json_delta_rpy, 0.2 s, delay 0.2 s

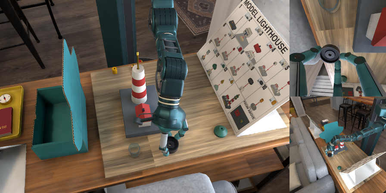R 311 -635 62, 17 -2 -98, 10 100 0, 41, tips 0 -58 153, 12 7 153, -13 7 154. Base. Camera 343 -1026 792, -18 57 -80, 96 29 -1

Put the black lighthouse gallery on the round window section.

{"arm": {"position": {"x": -0.3, "y": 0.8, "z": 20.1}, "grip": 0.18}}
